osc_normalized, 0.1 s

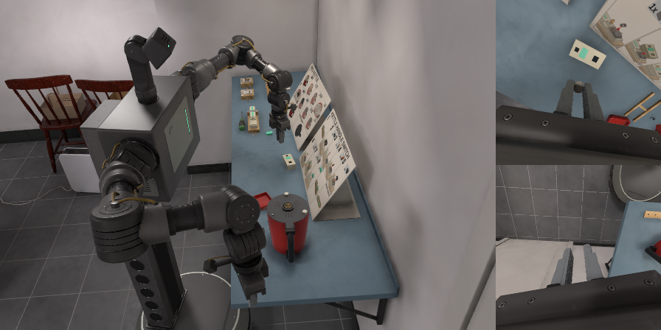R 449 -485 342, -1 0 -100, -48 88 0, 19. L 391 486 148, 0 0 -100, 59 -81 0, 16. Base. Camera 623 -1080 1219, -19 77 -61, 98 19 -7

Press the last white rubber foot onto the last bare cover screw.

[0.000, 0.000, 0.000, 0.000, 0.000, 0.000, 0.66, 0.008, -0.141, 0.029, 0.004, -0.003, -0.096, 0.84, 0.000, 0.000, 0.000]
